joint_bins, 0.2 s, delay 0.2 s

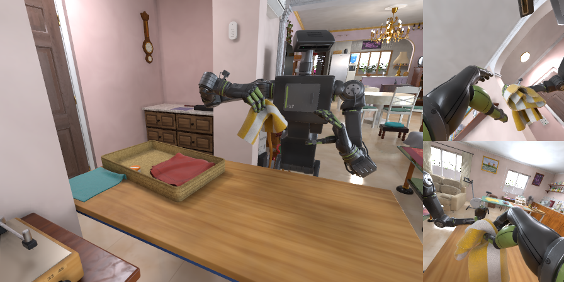R joints 79 44 -60 78 141 -78 -37, 476 -117 1170, -35 54 -77, 25 84 48, 8, tips 25 35 124, 19 61 127, 4 56 126, -13 49 122, -28 50 109. L joints 13 10 -3 94 144 -71 -95, 432 79 1096, 21 -97 14, 14 -11 -98, 96, tips 15 12 123, 21 -106 124, 4 -106 125, -12 -107 122, -27 -101 104. Torso joints 446. Base. Camera 1286 94 1295, -84 -44 -31, -46 89 -1

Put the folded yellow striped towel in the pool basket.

128 128 128 128 128 128 128 0 128 128 128 128 128 128 128 128 128 128 128 128 128 128 128 137 118 120 111 131 117 108 254 128 128 128 128 128 128 128 128 128 128 128 128 128 128 128 129 128 128 128
